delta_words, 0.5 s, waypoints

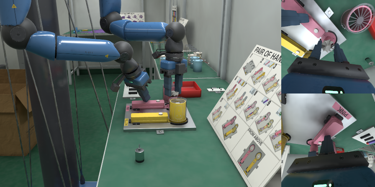R 13 347 995, 36 86 36, -71 0 70, 0. L 117 324 993, -2 100 -2, 81 3 58, 41. Base. Camera 1201, -1 31 95, 100 2 0

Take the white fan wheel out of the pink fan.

R left 2 down 10 near 1 tipleft 1 L up 26 near 1 tipaway 1 tipright 1 close 11 B500500500
